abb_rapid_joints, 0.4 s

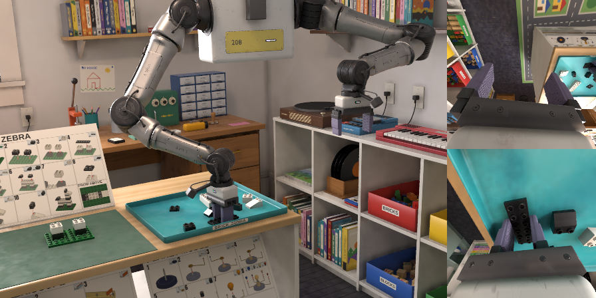R joints 17 39 -63 96 34 -71 -54, 333 -215 798, 0 0 -100, -95 -30 0, 31. L joints 67 48 -95 121 65 -80 76, 393 192 1039, 0 0 -100, 0 -100 0, 94. Torso joints 537. Base. Camera 1779 -664 1379, -93 29 -24, 31 95 -4
T_ROB_R: MoveAbsJ [16.5,38.5,-63.4,96.2,33.5,-71.2,-54.1], vmax, fine, tool0;
T_ROB_R: g_MoveTo 30.8;
T_ROB_L: MoveAbsJ [66.6,48.3,-94.8,121.4,64.8,-79.6,76.1], vmax, fine, tool0;
T_ROB_L: g_MoveTo 94.0;
Set_torso [536.7];
Set_base [0.0,0.0,0.0];

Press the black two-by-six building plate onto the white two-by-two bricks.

T_ROB_R: MoveAbsJ [16.7,42.2,-62.4,101.8,35.2,-73.7,-53.4], vmax, fine, tool0;
T_ROB_R: g_MoveTo 0.1;
T_ROB_L: MoveAbsJ [66.6,48.2,-94.8,121.4,64.8,-79.6,76.1], vmax, fine, tool0;
